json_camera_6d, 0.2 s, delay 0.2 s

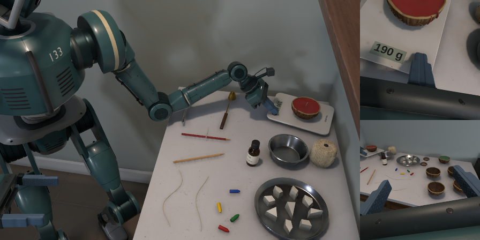R -278 163 705, 99 4 13, 10 45 -89, 110. L 346 -35 1247, 71 65 28, -31 64 -70, 0. Camera 849, 0 -74 -67
{"right": {"position": [-0.278, 0.163, 0.705], "rotation": [0.088, -0.893, -0.440, 0.099, 0.448, -0.889], "gripper": 0.110}, "left": {"position": [0.346, -0.035, 1.247], "rotation": [0.638, -0.409, -0.652, -0.307, 0.642, -0.703], "gripper": 0.000}}

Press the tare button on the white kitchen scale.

{"right": {"position": [-0.278, 0.163, 0.705], "rotation": [0.088, -0.894, -0.440, 0.099, 0.448, -0.889], "gripper": 0.110}, "left": {"position": [0.324, -0.085, 1.211], "rotation": [0.640, -0.408, -0.651, -0.307, 0.642, -0.703], "gripper": 0.039}}
